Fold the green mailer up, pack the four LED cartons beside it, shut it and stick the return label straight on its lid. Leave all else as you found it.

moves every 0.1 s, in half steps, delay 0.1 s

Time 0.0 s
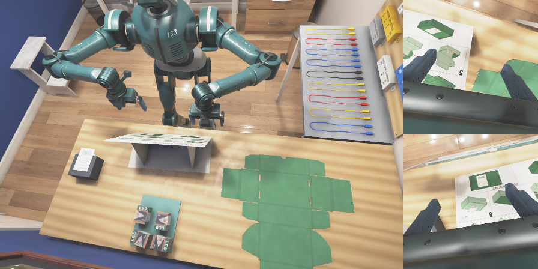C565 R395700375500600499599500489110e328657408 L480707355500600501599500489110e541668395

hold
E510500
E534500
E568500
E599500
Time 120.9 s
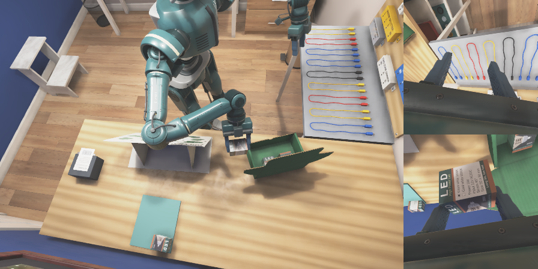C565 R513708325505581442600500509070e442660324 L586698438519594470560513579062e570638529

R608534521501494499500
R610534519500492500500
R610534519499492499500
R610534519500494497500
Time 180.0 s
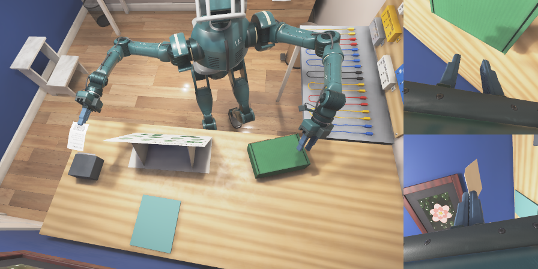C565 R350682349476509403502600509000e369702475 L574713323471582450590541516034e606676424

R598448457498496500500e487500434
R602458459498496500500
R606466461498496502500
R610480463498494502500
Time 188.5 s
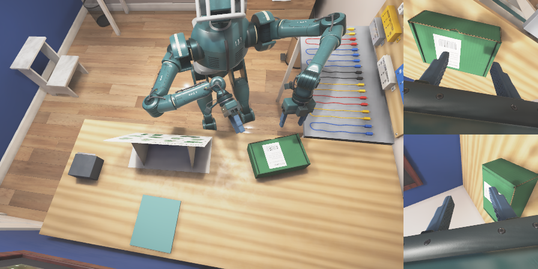C565 R514706342538541417483591537060e420700379 L569712354490594468599514509070e611665437

L516488512
hold
L500500500500500500500
hold
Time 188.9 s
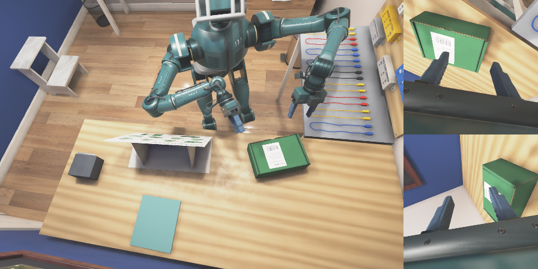C565 R514706342538541417483591537060e420700378 L575708358486593467598518509070e616666443

hold
hold
hold
hold
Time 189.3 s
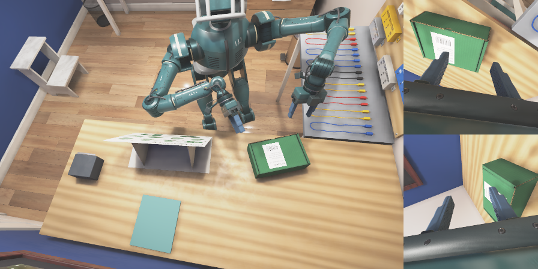C565 R514706342538541417483591537060e420700378 L575708358486593467598518508070e616666443

hold
hold
hold
hold
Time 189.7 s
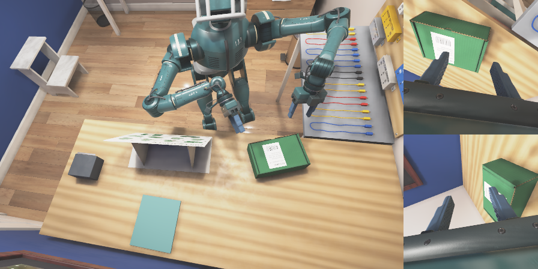C565 R514706342538541417483591537060e420700378 L575708358486593467598518508070e616666443

hold
hold
hold
hold
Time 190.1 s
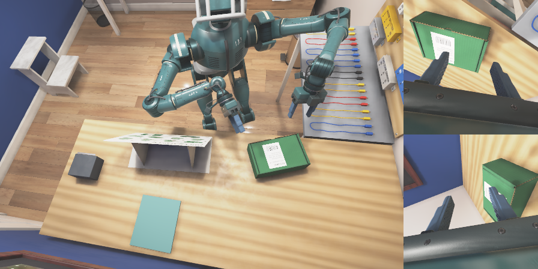C565 R514706342538541417483591537060e420700378 L575708358486593467598518508070e616666443

done
